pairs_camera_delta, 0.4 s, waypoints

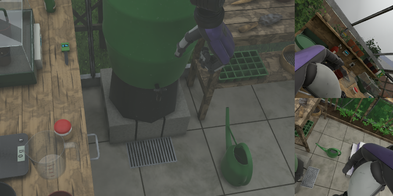R 170 -144 1376, -47 42 78, 88 32 36, 56, tips 26 23 218, 27 134 219, 11 76 130, -17 70 116, -37 69 104. L 102 388 944, -32 -74 60, 94 -20 26, 168, tips 26 18 216, 37 -182 218, 7 -183 219, -22 -184 213, -49 -181 180. Camera 2096, 7 -60 -80

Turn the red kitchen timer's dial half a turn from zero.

R: position x=-1 y=+1 z=+0 rotation rx=-11.2 ry=+9.4 rz=+18.6 grip=-13 thumb thumb_x=+0 thumb_y=+6 thumb_z=+0 index index_x=+0 index_y=-4 index_z=+0 middle middle_x=+0 middle_y=+0 middle_z=+0 ring ring_x=+0 ring_y=+0 ring_z=+0 little little_x=+0 little_y=-1 little_z=+0 | L: position x=+0 y=+1 z=+1 rotation rx=+0.0 ry=+0.0 rz=-0.1
